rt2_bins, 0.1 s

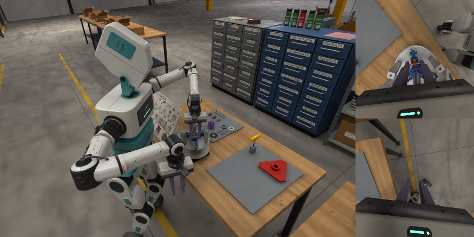R 399 -328 1028, 0 0 -100, -86 -50 0, 30. L 388 129 964, 0 1 -100, -95 -30 0, 37. Base. Camera 579 -878 1789, -24 80 -56, 97 25 -5

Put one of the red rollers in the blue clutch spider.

0 128 128 128 128 128 128 195 128 128 128 128 128 128 204 128 128 128
